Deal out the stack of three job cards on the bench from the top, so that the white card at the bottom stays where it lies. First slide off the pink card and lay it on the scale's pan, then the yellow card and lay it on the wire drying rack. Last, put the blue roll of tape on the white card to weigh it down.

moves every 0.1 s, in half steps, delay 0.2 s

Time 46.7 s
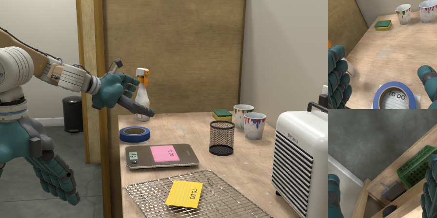C516 R429595403499600500561500579156t500404681i543593684m514593684r486593684l457593684e352556417 L475583563572541556548528417131t500581680i543424684m514424684r486424684l457424684e387562598

done
